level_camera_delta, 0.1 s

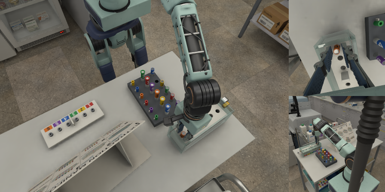R 145 703 262, 0 100 0, -56 0 83, 28. Base. Camera 792, 0 86 51, 100 0 0

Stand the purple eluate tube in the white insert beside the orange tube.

R500479500 B500500500
